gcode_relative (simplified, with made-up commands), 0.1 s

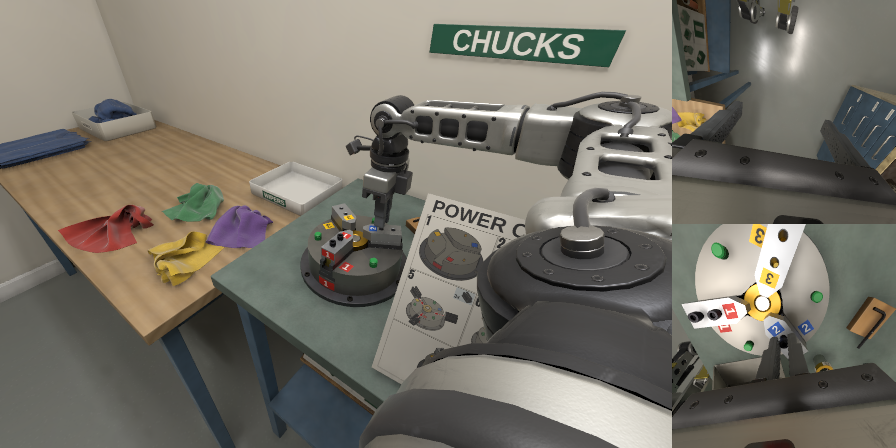R 337 -546 995, 1 0 -100, 11 -99 0, 12. L 357 188 1307, 0 0 -100, 0 100 0, 110. Base. Head -53 36. Camera 93 -70 1358, 49 -65 -58, -79 -61 0

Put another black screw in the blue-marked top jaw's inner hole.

T1 G91 G1 X-0.2 Y0.4 Z-2.7 A0.0 B0.0 C0.0 S0.4
